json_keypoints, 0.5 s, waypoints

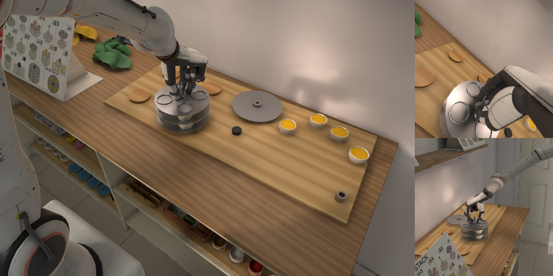R 641 135 976, 1 0 -100, 100 10 1, 23, tips 22 45 177, 34 89 178, 8 89 179, -14 60 82, -32 58 74. Base. Camera 55 -348 1514, 60 39 -70, 55 -83 1
{"arm": {"points": [640.7, 135.6, 1095.5, 619.9, 133.2, 975.4, 662.9, 137.3, 975.6], "thumb": [21.8, 44.6, 176.7], "index": [33.7, 89.0, 178.2], "middle": [8.1, 89.3, 178.5], "ring": [-13.8, 59.8, 82.1], "little": [-31.9, 58.1, 74.2]}, "base": [0.0, 0.0, 0.000]}

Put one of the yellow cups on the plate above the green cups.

{"arm": {"points": [672.1, 65.0, 1109.5, 650.9, 62.2, 989.4, 694.4, 67.0, 989.6], "thumb": [21.9, 44.4, 176.7], "index": [33.7, 89.6, 178.3], "middle": [9.1, 89.3, 177.5], "ring": [-14.6, 59.3, 89.7], "little": [-30.7, 56.6, 80.0]}, "base": [0.0, 0.1, 0.000]}
